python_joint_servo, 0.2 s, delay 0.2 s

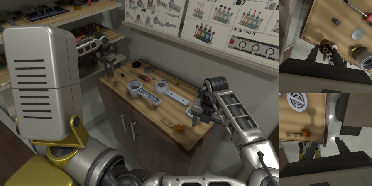R joints 125 66 -111 107 -73 97 -140, 399 -321 130, 0 0 -100, -1 -100 0, 63. L joints 112 33 -115 52 112 -92 15, 576 314 116, 0 0 -100, 0 -100 0, 44. Torso joints 268. Base. Camera -42 -342 683, 61 43 -67, 51 -85 -9
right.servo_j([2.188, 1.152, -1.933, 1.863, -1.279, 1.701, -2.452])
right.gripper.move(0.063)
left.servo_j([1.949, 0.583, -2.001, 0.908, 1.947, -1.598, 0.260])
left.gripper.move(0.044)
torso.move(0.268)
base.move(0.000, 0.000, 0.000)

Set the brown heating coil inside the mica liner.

right.servo_j([2.190, 1.152, -1.932, 1.861, -1.276, 1.704, -2.453])
left.servo_j([2.031, 0.472, -1.976, 1.017, 2.010, -1.637, 0.473])
left.gripper.move(0.035)
torso.move(0.266)
